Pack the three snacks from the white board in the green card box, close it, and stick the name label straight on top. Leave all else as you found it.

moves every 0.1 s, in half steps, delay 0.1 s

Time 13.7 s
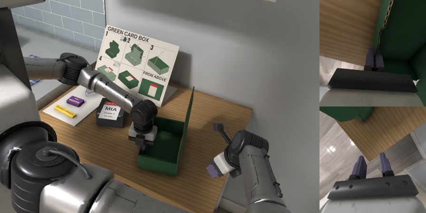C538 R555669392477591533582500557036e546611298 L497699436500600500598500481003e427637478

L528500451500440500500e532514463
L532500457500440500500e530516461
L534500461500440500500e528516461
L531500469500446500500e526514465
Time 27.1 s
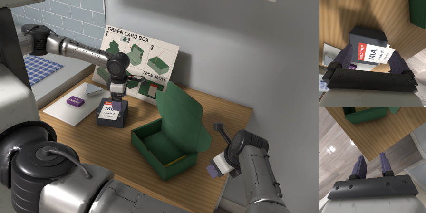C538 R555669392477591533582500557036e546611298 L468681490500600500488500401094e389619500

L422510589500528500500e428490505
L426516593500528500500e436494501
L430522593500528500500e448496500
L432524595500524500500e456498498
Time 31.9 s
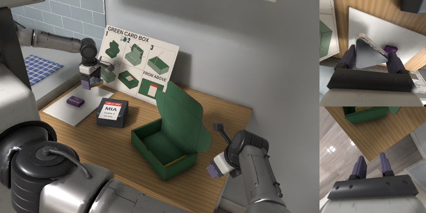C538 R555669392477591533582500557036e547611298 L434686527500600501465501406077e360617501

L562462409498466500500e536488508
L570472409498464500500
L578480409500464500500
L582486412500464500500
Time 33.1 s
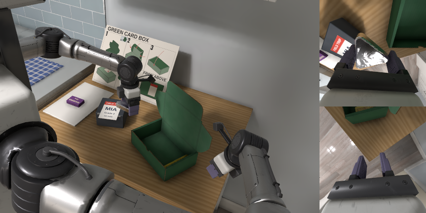C538 R555669392477591533582500557036e547611298 L485676471499600500544500410077e405621496

L595532440500478498500e597518446
L593536444500484498500
L580548454
L562560463
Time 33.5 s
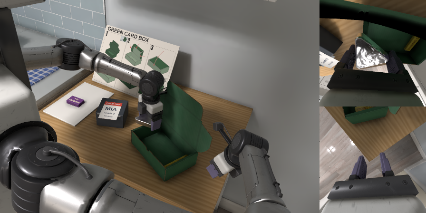C538 R555669392477591533582500557036e547611298 L505684458499600500557500418077e426625485

L537572478502498498500
L520578491
L508572498
L502560502500502500500
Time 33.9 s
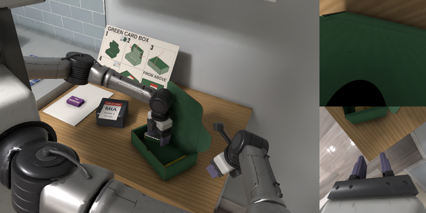C538 R555669392477591533582500557036e547611298 L512699453500600500558500418077e435633474

L498540504
L498522502500500500511
L500510502
Le502494500
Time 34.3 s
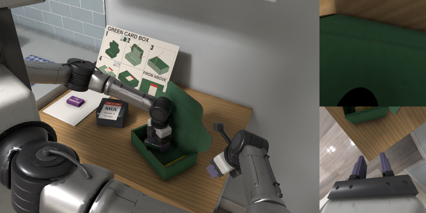C538 R555669392477591533582500557036e546611298 L512707453500600500557500418080e436638470

hold
L500498500
hold
hold
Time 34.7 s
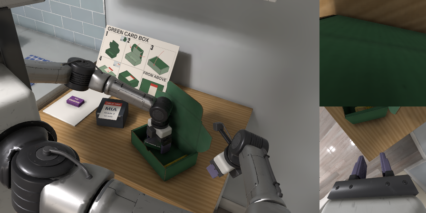C538 R555669392477591533582500557036e546611298 L512707453500600500557500418088e436637470

hold
L500488502
L500472500
L500450500
L498432502500500500504
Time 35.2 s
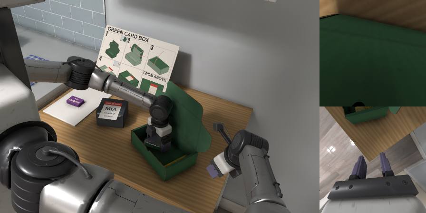C538 R555669392477591533582500557036e546611298 L512704454500600500557500418088e436636471

L488420507500498500500
L473422515500496500500e476458541
L451436524500492500500
L430454537500490500500
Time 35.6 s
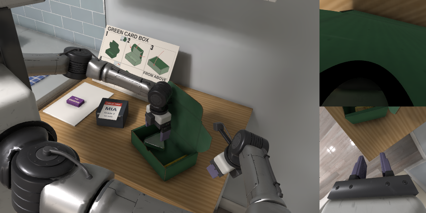C538 R555669392477591533582500557036e546611298 L510688455500600500559500419092e432629478

L412472546498486500500
L397484553498484502500
L391492557500482502500e393488553
L391496559500482502500e390484547
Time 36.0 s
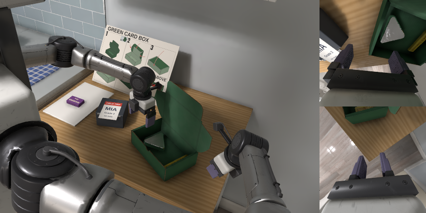C538 R555669392477591533582500557036e546611298 L492681464500600500566500425092e415625491

L395500561500484500500
L395504563500484500500
L395508563500482502500
L395510565498482502500
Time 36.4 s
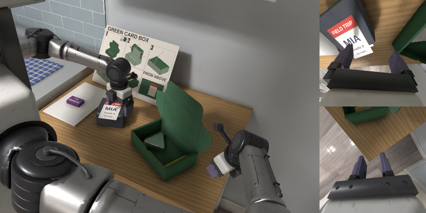C538 R555669392477591533582500557036e546611298 L469680478501600501575500434092e391623499

L397510565498482500500
L397510565500482500500e394478501
L399514566500484502500
L403516568500484502500
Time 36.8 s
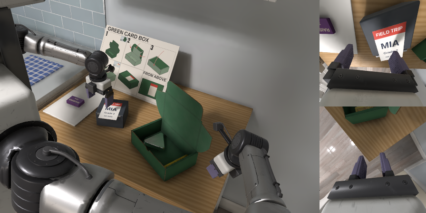C538 R555669392477591533582500557036e546611298 L447682492500600500583500445092e367620501

L405522568500484500500
L409528568500486500500
L421530563500490500500
L435528555502494500500
